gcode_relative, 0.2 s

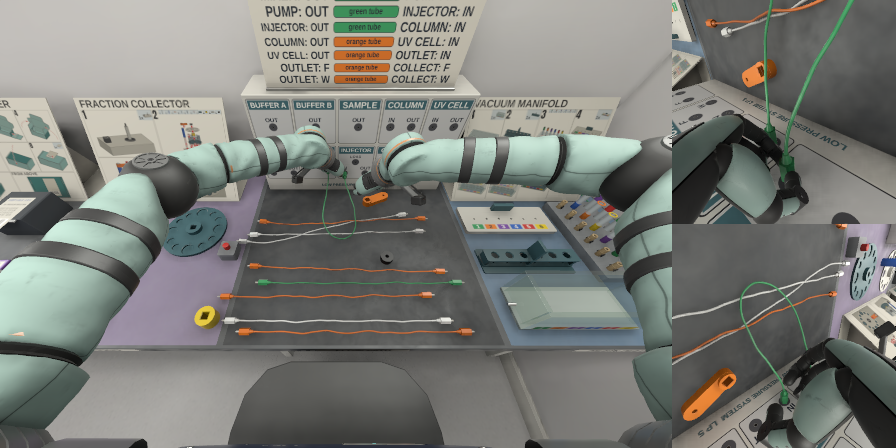R 569 -96 989, 71 -31 -64, 0 90 -44, 13, tips 14 21 90, 14 58 92, 5 37 62. L 691 25 948, 76 29 -59, 0 90 44, 3, tips 17 -27 91, 15 -49 90, 6 -38 53. Base. Head 0 46. Camera 124 -1 1389, 62 0 -78, 0 -100 0

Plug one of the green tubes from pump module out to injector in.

T1 G91 G1 X0.0 Y0.0 Z0.0 A0.0 B0.0 C0.0 S13.5
T2 G91 G1 X0.3 Y-0.6 Z0.9 A0.3 B-6.7 C-3.2 S0.0
T2 M100 (thumb) 0.4 -3.0 -1.1
T2 M100 (index) 1.2 3.0 -1.1
